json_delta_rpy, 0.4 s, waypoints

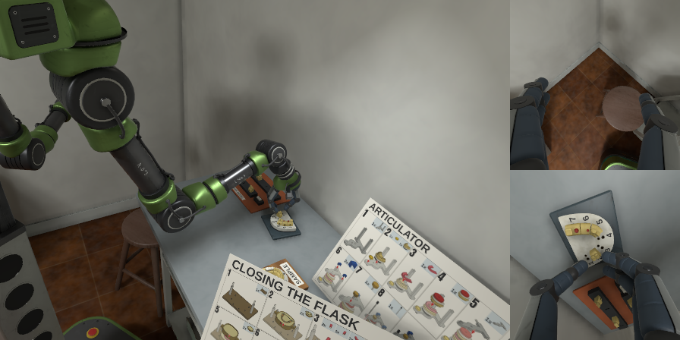R 577 -444 69, 3 6 -100, -58 81 3, 20, tips 0 -19 145, 12 18 146, -12 18 146. L 610 416 53, 57 20 -80, 21 -97 -9, 126, tips 0 75 145, 12 -74 147, -12 -74 147. Base. Camera -331 -768 849, 75 36 -56, 48 -87 9

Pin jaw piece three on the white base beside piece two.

{"right": {"position": {"x": 44.7, "y": 31.3, "z": 17.8}, "rotation": {"roll": -14.9, "pitch": -17.8, "yaw": 18.6}, "thumb": {"thumb_x": 0.0, "thumb_y": 0.6, "thumb_z": -0.1}, "index": {"index_x": 0.0, "index_y": 0.1, "index_z": -0.1}, "middle": {"middle_x": 0.0, "middle_y": 0.2, "middle_z": 0.0}}, "left": {"position": {"x": 0.0, "y": 0.1, "z": -0.1}}}
